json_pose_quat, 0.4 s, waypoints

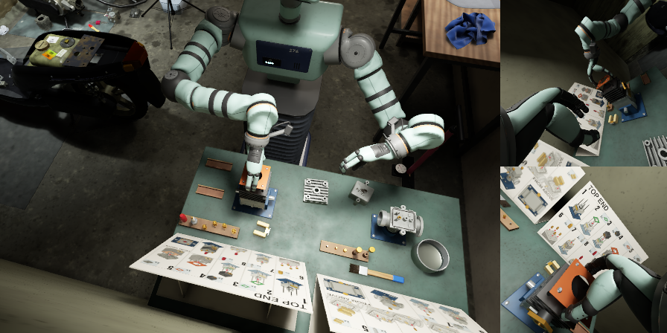R 567 11 193, -3 -2 -100, 100 -1 -3, 71, tips 13 -3 104, 18 82 105, 4 80 105. L 508 260 240, 23 -37 -90, -48 76 -44, 34, tips 12 -16 104, 17 -62 105, 3 -62 105. Base. Camera 933 93 969, -45 -12 -89, -24 97 -1
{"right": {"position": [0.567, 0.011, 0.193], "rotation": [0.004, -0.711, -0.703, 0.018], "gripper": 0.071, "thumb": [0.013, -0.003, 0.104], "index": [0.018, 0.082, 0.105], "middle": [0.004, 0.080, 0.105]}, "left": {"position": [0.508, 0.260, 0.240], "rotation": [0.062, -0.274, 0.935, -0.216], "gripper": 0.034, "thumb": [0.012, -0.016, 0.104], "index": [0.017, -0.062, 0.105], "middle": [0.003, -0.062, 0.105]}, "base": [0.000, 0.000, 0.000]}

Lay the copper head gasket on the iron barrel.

{"right": {"position": [0.568, 0.011, 0.171], "rotation": [0.004, -0.711, -0.703, 0.019], "gripper": 0.055, "thumb": [0.013, 0.003, 0.105], "index": [0.018, 0.077, 0.105]}, "left": {"rotation": [0.062, -0.274, 0.935, -0.215], "thumb": [0.013, -0.015, 0.105], "middle": [0.003, -0.063, 0.105]}, "base": [0.000, -0.001, 0.000]}
